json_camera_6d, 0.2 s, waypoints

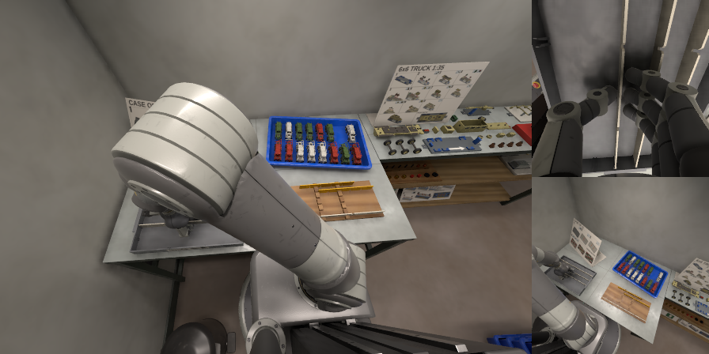R -288 168 764, -1 46 89, -8 -89 45, 9, tips 0 -17 176, 30 15 179, 0 15 178, -30 16 178. Base. Head -5 57. Camera 770, 0 -54 -84
{"arm": {"position": [-0.288, 0.168, 0.764], "rotation": [-0.997, 0.067, -0.045, -0.080, -0.887, 0.455], "gripper": 0.009, "thumb": [0.000, -0.017, 0.176], "index": [0.030, 0.015, 0.179], "middle": [0.000, 0.015, 0.178], "ring": [-0.030, 0.016, 0.178]}, "base": [0.000, 0.000, 0.000], "head": [-0.081, 1.001]}

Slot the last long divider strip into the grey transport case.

{"arm": {"position": [-0.288, 0.160, 0.752], "rotation": [-0.997, 0.067, -0.046, -0.081, -0.887, 0.454], "gripper": 0.009, "thumb": [0.000, -0.017, 0.176], "index": [0.030, 0.015, 0.179], "middle": [0.000, 0.014, 0.178], "ring": [-0.030, 0.015, 0.178]}, "base": [0.000, 0.000, 0.000], "head": [-0.080, 1.001]}
